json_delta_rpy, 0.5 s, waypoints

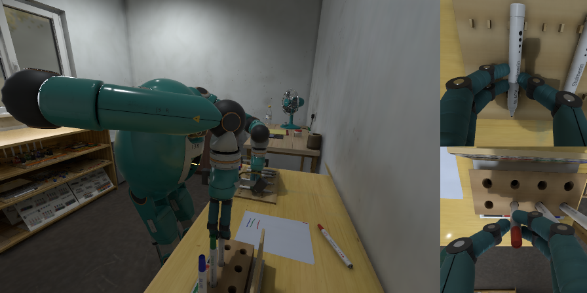R 396 -429 139, 0 -3 -100, 8 -100 3, 5, tips 0 -12 145, 12 7 146, -12 12 147. L 408 -4 25, 0 1 -100, 1 100 1, 7, tips 0 13 145, 12 -12 146, -12 -12 146. Base. Camera 501 -767 428, -30 91 -28, 95 32 1

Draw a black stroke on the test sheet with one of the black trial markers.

{"right": {"position": {"x": 0.1, "y": -3.6, "z": 6.4}, "grip": 0.14, "thumb": {"thumb_x": 0.0, "thumb_y": -5.9, "thumb_z": -0.1}, "index": {"index_x": 0.0, "index_y": 11.0, "index_z": -0.1}, "middle": {"middle_x": 0.0, "middle_y": 6.0, "middle_z": 0.1}}, "left": {"position": {"x": 0.0, "y": -0.3, "z": -0.9}, "grip": 0.00, "thumb": {"thumb_x": 0.0, "thumb_y": -24.0, "thumb_z": -13.0}, "index": {"index_x": 0.0, "index_y": 18.2, "index_z": -8.4}, "middle": {"middle_x": 0.0, "middle_y": 18.2, "middle_z": -8.3}}}
